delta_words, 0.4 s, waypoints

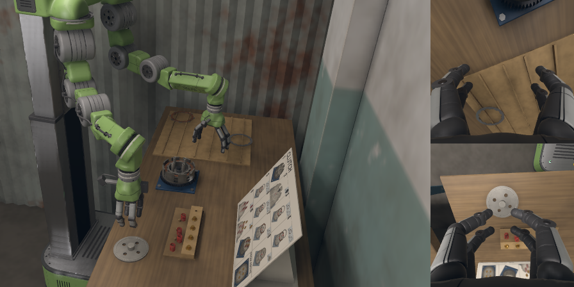R -185 853 972, 0 100 0, 10 0 99, 31, tips 18 -24 147, 18 23 146, -18 23 146, -18 -23 146. L 50 895 1501, -2 100 0, -87 -1 49, 115, tips 19 66 147, 18 -65 147, -18 -65 147, -18 65 147. Base. Camera 975, 4 51 86, 100 -8 0

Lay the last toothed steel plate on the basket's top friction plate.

R right 0 open 1i500500500m500500500r500500500 L right 108 down 20 away 121 cw 22 tipright 1 open 1t500500500i500499500m500499500r500501500 B500500500
